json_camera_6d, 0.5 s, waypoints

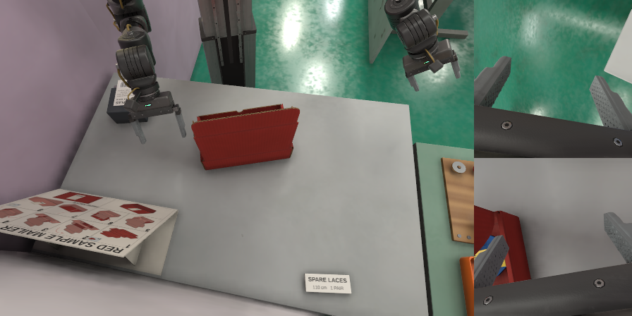R -215 -65 742, 15 81 57, -99 16 4, 110. L 616 -240 790, 68 49 54, -69 20 69, 91. Base. Camera 798, -6 -40 -92
{"right": {"position": [-0.215, -0.065, 0.742], "rotation": [0.057, 0.565, -0.823, -0.987, 0.156, 0.039], "gripper": 0.110}, "left": {"position": [0.616, -0.240, 0.790], "rotation": [-0.230, 0.852, -0.470, -0.692, 0.196, 0.694], "gripper": 0.091}, "base": [0.000, 0.000, 0.000]}

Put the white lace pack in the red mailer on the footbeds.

{"right": {"position": [-0.216, -0.069, 0.742], "rotation": [0.056, 0.561, -0.826, -0.987, 0.156, 0.039], "gripper": 0.110}, "left": {"position": [0.615, -0.244, 0.790], "rotation": [-0.231, 0.850, -0.473, -0.692, 0.198, 0.694], "gripper": 0.091}, "base": [0.020, 0.000, -0.032]}
